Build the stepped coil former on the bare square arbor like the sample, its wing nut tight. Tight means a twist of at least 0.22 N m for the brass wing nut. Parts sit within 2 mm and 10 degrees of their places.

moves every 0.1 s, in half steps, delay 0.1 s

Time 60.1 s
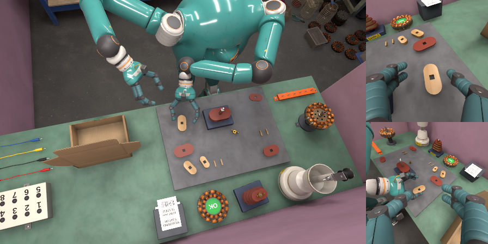C570 R490702350565565461456490411059t500461645i512537647m488538646e428673444 L520748343503563422402518511079t500549646i512452647m488452646e590696375

hold
hold
L498522494t500496500i500504500m500505500
L497540488501502502500t500488500i500512500m500512500
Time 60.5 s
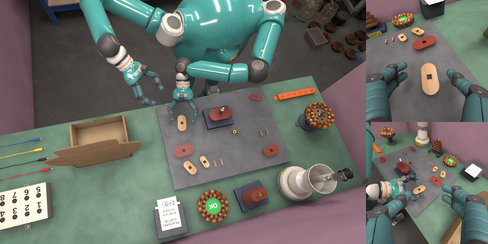C570 R491702350565565461456490411059t500461645i512537647m488538646e428673444 L520749343504562422402517508079t500549646i512452647m488452646e588697376

L498538489m500513500
L499524496499500503500t500491500i500512500m500512500
L500514500t500489500i500512500m500512500
Lt500488500i500512500m500512500
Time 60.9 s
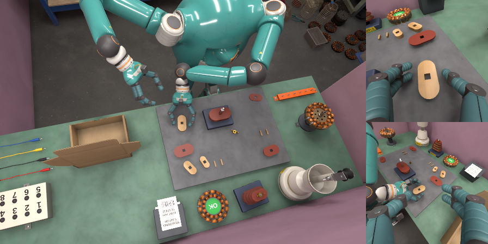C570 R491702350565565461456490411059t500461645i512537647m488538646e428673444 L519757341503563422402516509056t500538646i512464647m488465646e588701376

L502504499502500499500t500488500i500511500m500511500
Lt500494499i500506499m500505500
Li500504500m500499500
Lt500488497i500507498m500507498
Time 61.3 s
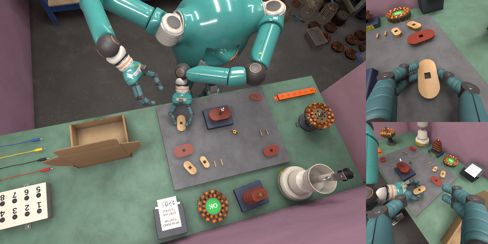C570 R490702350565565461456490411059t500461645i512537647m488538646e428673444 L519757342502563422402515509036t500529646i512477647m488475647e588701376

Lt500478492i500514495m500516495
L503498501t500472489i500519493m500523492
L506480501499502498500t500478492i500511496m500522493
L510458501500508500500t500485495i500503499m500522493
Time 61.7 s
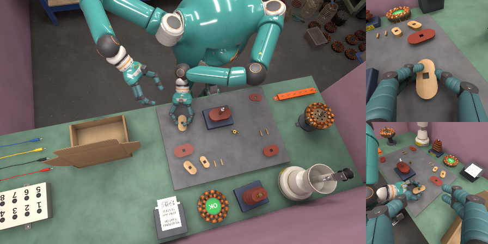C570 R491702350565565461456490411059t500461645i512537647m488538646e428673444 L519757342503563422402516509024t500522644i512490642m488473647e588701376

L523446502500520500500t500494499i500494503m500517496
L537444505500530500500t500499500i500489504m500513497
L543444508500536500500t500499500i500490504m500512498
L544446509500538500500i500493502m500512497
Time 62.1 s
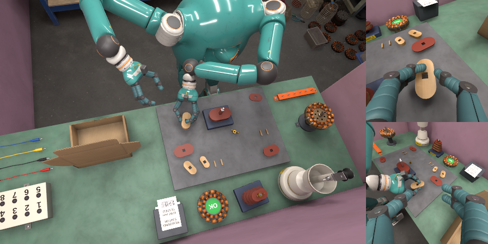C570 R490702350565565461456490411059t500461645i512537647m488538646e428673444 L524747342492562422404516522025t500523645i512489643m488472647e599693373

L542448509500538500500i500497501m500512497
L540448507500536500500t500496499m500510497
L542450506500536500500
L543456508500536500500t500495499
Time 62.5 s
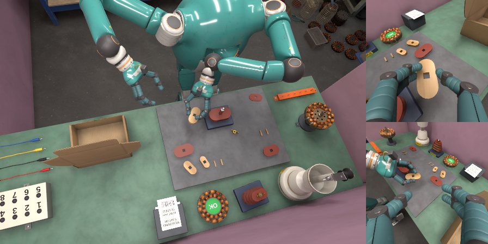C570 R490702350565565461456490411059t500461645i512537647m488538646e428673444 L532735344471562427414516548030t500526646i512483645m488474647e621685372

L544464505502536499500t500494499m500510498
L542470506502536499500e597478532
L542478506500536500500t500493498e591482536
L542484506500536500500
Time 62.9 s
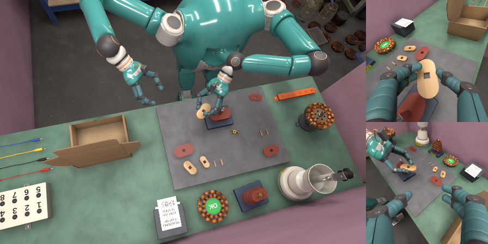C570 R491702350565565461456490411059t500461645i512537647m488538646e428673444 L541727346453562438430516570030t500526646i512482645m488475647e642680378

L542490506502538499500
L542492506500538500500t500495498
L542498506500538500500
L542500506502538499500
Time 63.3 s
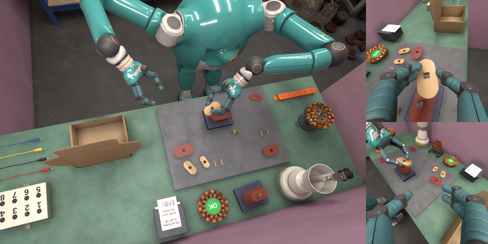C570 R491702350565565461456490411059t500461645i512537647m488538646e428674444 L550724348438562453452517586030t500526646i512482645m488474647e659677387

L541498504500536500500
L538500504500536500500t500493499i500501500m500510497
L537502505500534500500t500492499e537548516
L529500505500530500500
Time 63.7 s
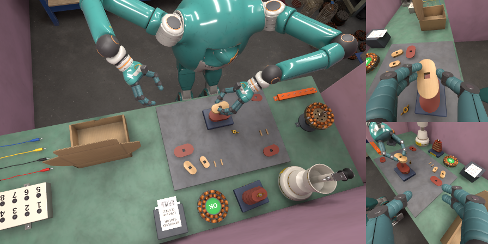C570 R490702350565565461456490411059t500461645i512537647m488538646e428674444 L559724349428562471476517596030t500526645i512483645m488475647e669677395

L518502505500520500500
hold
Lt500495498i500499500m500510497
Lm500509497
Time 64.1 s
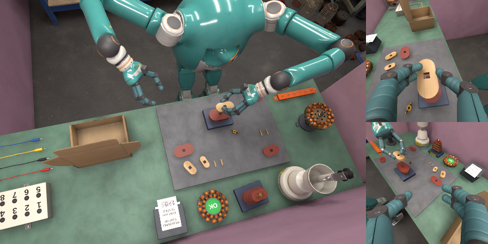C570 R491702350565565461456490411059t500461645i512537647m488538646e428674444 L563724350424562481490517598029t500526646i512483645m488474647e673684396

Lt500496499
L498508501499500498500t500494499
L497518502t500493499m500509498
L497524502t500492498i500501500m500509498
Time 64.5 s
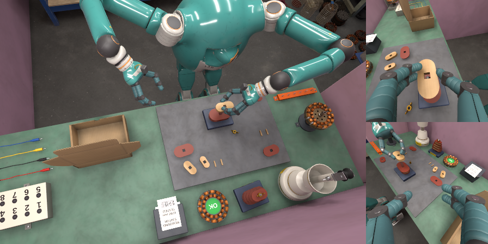C570 R491702350565565461456490411059t500461645i512537647m488538646e428674444 L563725350424563481490517598031t500527646i512482645m488475646e673684396

L500526500500498500500
L500522500t500493498
L500518500
L500524500
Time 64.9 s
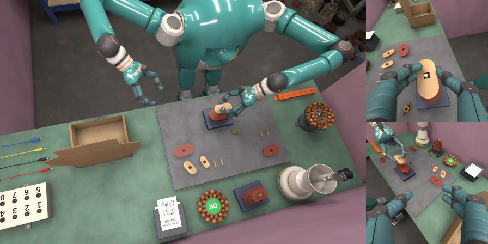C570 R491702350565565461456490411059t500461645i512537647m488538646e428674444 L563730351425563481489518598030t500526646i512483645m488475647e673686395

L500534500t500495499i500499500
L500540500t500494499i500500499m500511497
L500540500t500495499i500499500e497512495
L498532501m500510497
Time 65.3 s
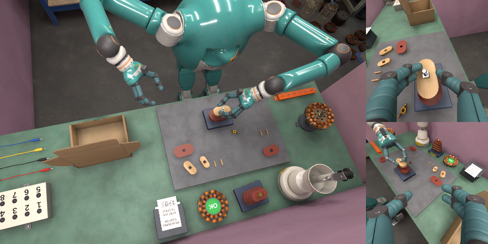C570 R491702350565565461456490411059t500461645i512537647m488538646e428674443 L563736350425563481489518598030t500526646i512483645m488474647e673690395

L498520501
L501510502
Lt500494498i500501500m500511497
Lt500495498i500499500
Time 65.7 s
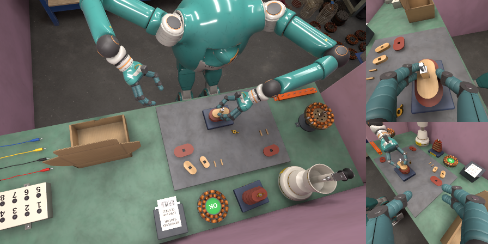C570 R491702350565565461456490411059t500461645i512537647m488538646e428673444 L563741350425563480489518598030t500526646i512483645m488474647e672691394

Lt500495499
Li500499500
L500500500501500504500t500492498i500502499m500513496
L500500500503500508500t500494498i500501500m500511497
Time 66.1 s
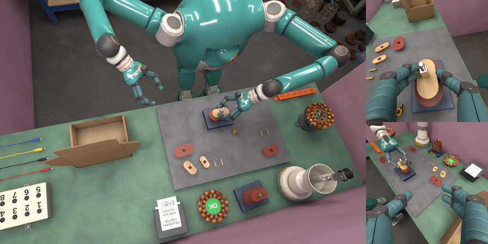C570 R491702350565565461456490411059t500461645i512537647m488538646e428673444 L563741350425563480489518598030t500526646i512482645m488474647e672691394

L500504500
L500506500
Lt500494499
hold
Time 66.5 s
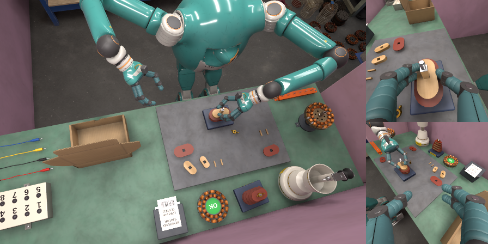C570 R491702350565565461456490411059t500461645i512537647m488538646e428673444 L563742350423560481489516598030t500525645i512483645m488474647e673693394

hold
Lt500497499m500506499
Lt500500499m500501500
Lt500502500i500498500m500499500
Lt500503500i500497500m500497500
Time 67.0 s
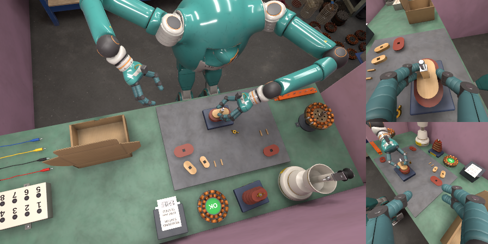C570 R491702350565565461456490411059t500461645i512537647m488538646e428673444 L563742350423560481489516598031t500527645i512483645m488473647e673694394

Lt500504500i500495500m500496500
Lt500507500i500488501m500492500
Lt500512500i500481501m500488500
L500500500m500491500
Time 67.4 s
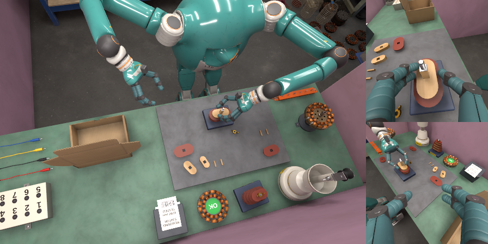C570 R491702350565565461456490411059t500461645i512537647m488538646e428673444 L563742350423560481489516598044t500532646i512474646m488467647e673694394

hold
Li500495500
hold
hold
hold
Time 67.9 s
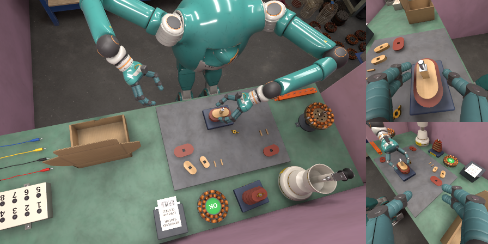C570 R491702350565565461456490411059t500461645i512537647m488538646e428673444 L563742350423560481489516598063t500541646i512461646m488460647e673694394

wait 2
L500498500
L497488499
L494470494
L480458480500498500500
L457456456500496500500
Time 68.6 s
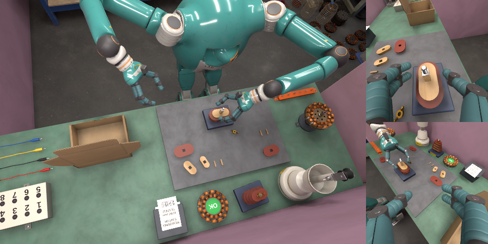C570 R491702350565565461456490411059t500461645i512537647m488538646e428673444 L562738349423560481488516598063t500541646i512461646m488460647e673692394

L440462437500496500500
L431470428500496500500e426488448
L427484426500494500500
L426498424498494501500
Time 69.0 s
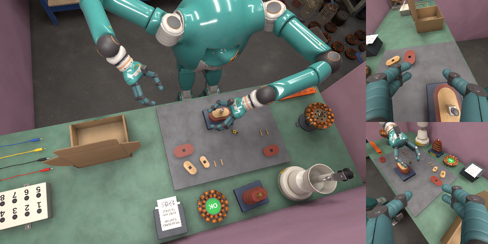C570 R491702350565565461456490411059t500461645i512537647m488538646e428673444 L549730336423560479486516598063t500541646i512461646m488460647e661689385

L427520426498494501500
L432538430500494500500
L440556437500494500500
L448570446
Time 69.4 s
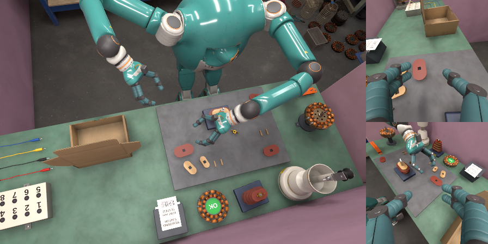C570 R491702350565565461456490411059t500461645i512537647m488538646e428673443 L533735320424560477482515597063t500541646i512461646m488460647e642694375

L458572454498496501500
L467560464
L479538478
L492518491500498500500
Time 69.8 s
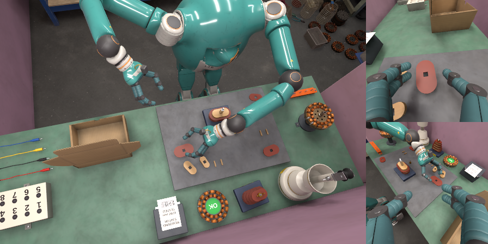C570 R491702350565565461456490411059t500461645i512537647m488538646e428673444 L525749311424560475480515597063t500541646i512461646m488460647e628706372

hold
hold
hold
L493518497498498501500
L488536493
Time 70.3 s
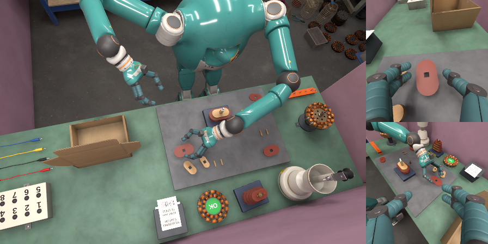C570 R491702350565565461456490411059t500461645i512537647m488538646e428673444 L525750310424560474479515597063t500541646i512461646m488460647e627707372

L490536495
L495524496
hold
hold
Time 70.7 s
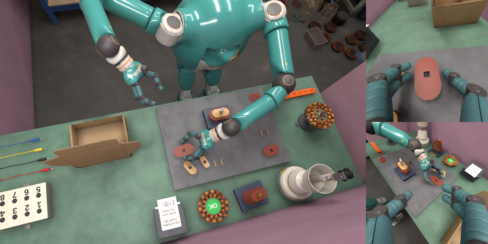C570 R491702350565565461456490411059t500461645i512537647m488538646e428673444 L523757309424559473479516596063t500541646i512461646m488460647e624712372

L500504500
hold
Lt500496500i500504500m500504500
L500504500t500488500i500512500m500512500
Lt500497500i500502500m500502500
Lt500487498i500509499m500509499
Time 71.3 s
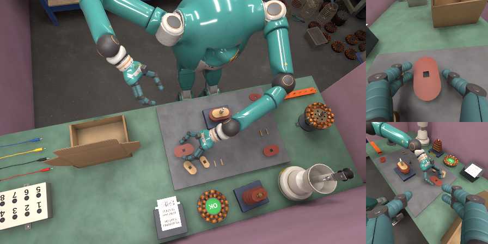C570 R491702350565565461456490411059t500461645i512537647m488538646e428673444 L523757309424559474479515596056t500538646i512464646m488464647e624712372

Lt500476493i500517496m500517495
Lt500469489i500523494m500524493
Lt500475491m500525493
Lt500479493i500509498m500527494
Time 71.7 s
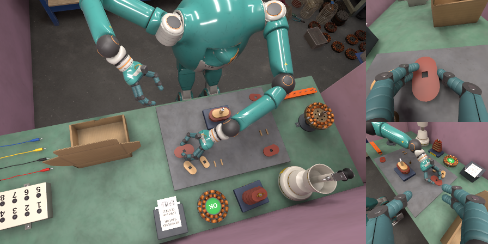C570 R491702350565565461456490411059t500461645i512537647m488538646e428673443 L523757309424559474479516596036t500527644i512481643m488465647e624712372

Lt500486496i500500501m500525495
Lt500490498i500495503m500523496
Lt500493499i500493503m500521496
Lt500494499i500493502m500518497
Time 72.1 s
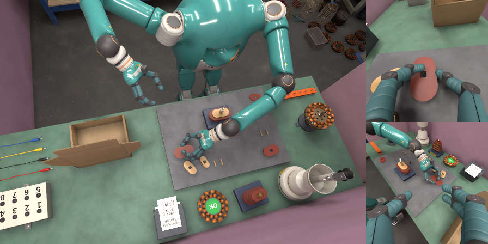C570 R491702350565565461456490411059t500461645i512537647m488538646e428673444 L523757309424559473479516596033t500525644i512487642m488463647e624712372

L500498500t500496500i500492502m500514498
L502482503t500499500i500491502m500510499e507476496
L507462507e517462496
L523444521i500497501e539452501
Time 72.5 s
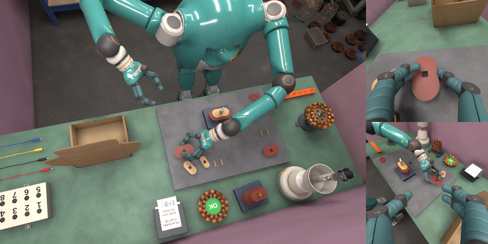C570 R491702350565565461456490411059t500461645i512537647m488538646e428673444 L523756309424559473478516596040t500529646i512478645m488465647e624710372

L539432534499502498500t500494499i500501500m500513498e559446507
L547430543t500490498i500504499m500515497e568442513
L549430549502504499500t500489497i500505499e569444517
L549426549m500515497
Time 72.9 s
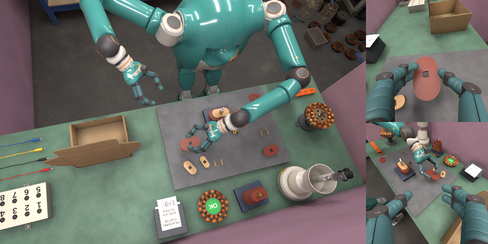C570 R491702350565565461456490411059t500461645i512537647m488538646e428673444 L530742316424560473479516596041t500530646i512476646m488467647e635699373

L552430550501504502500t500490498i500501500m500513498
L558438555501504502500t500492498i500499500m500512497
L562454562502506499500t500493499i500498501m500511498
L567474566t500494499i500497501
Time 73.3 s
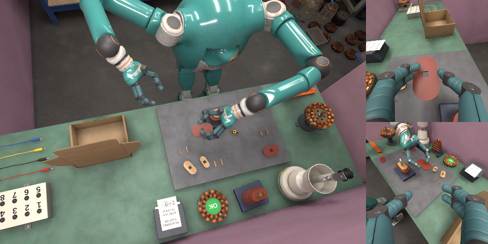C570 R490702350565565461456490411059t500461645i512537647m488538646e428674444 L541727328423559475481516597039t500529646i512479645m488466647e650688379

L569492569501504502500i500498500m500511498e576488551
L568504568501506502500t500494499
L563510564
L550512551502504499500t500493498m500513497
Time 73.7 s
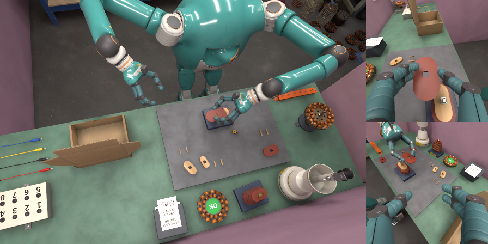C570 R491702350565565461456490411059t500461645i512537647m488538646e428673444 L556724342422559478484516597041t500530646i512477646m488466647e667685390

L535508535t500492498i500501500
L516506518t500491498i500502500
Lt500490498m500514498
hold
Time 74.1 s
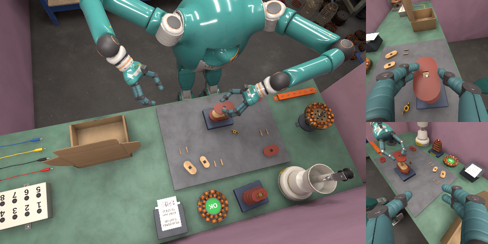C570 R491702350565565461456490411059t500461645i512537647m488538646e428673444 L564726351422560479486516598041t500530646i512477645m488467647e675686397

L499500498500502500500m500512498
Lt500492498m500512498
Lt500493498i500499500m500511498
Lt500494499i500498500m500510498
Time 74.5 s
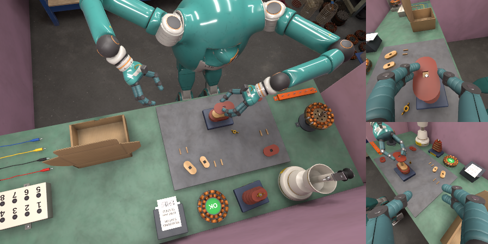C570 R491702350565565461456490411059t500461645i512537647m488538646e428673444 L564726351422560480487515598040t500529646i512478645m488466647e675687397

L500506500501500502500t500495499
L501514502t500494499
L501520502501500502500t500492498m500513497
L500520500t500491498i500501500
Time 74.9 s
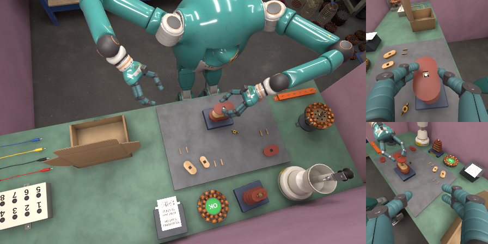C570 R491702350565565461456490411059t500461645i512537647m488538646e428673444 L564728351422559480487515598041t500530646i512477645m488467647e675688397

L500520500i500502500
L500516500m500513498
L499512498m500512498
L499506498
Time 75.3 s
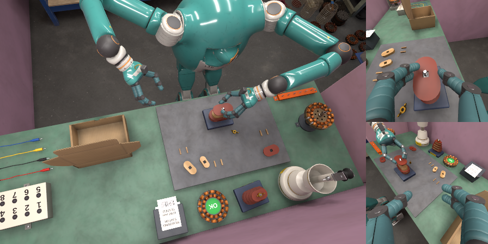C570 R491702350565565461456490411059t500461645i512537647m488538646e428673444 L564732351422559481487515598040t500530646i512478645m488467647e675690397

L502504499t500492498i500499500m500511498
L503502501t500493498
L502502503i500498500
L501504504e501492502
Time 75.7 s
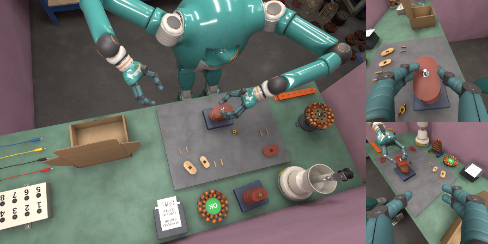C570 R490702350565565461456490411059t500461645i512537647m488538646e428673444 L564733351422559481487515598040t500530646i512478645m488467647e675691397

L499504503t500492498i500501500m500513497
L497502499t500490498m500515497
L499504498i500503500
L502506499
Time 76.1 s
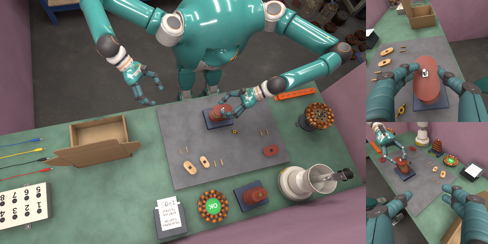C570 R491702350565565461456490411059t500461645i512537647m488538646e428674443 L563733351422559481487515598040t500529645i512478645m488466647e675690397

L502512499i500501500m500513498
L500520500t500492498i500499500m500512498
L500526500t500493498i500498500
L500524500t500494499m500511498
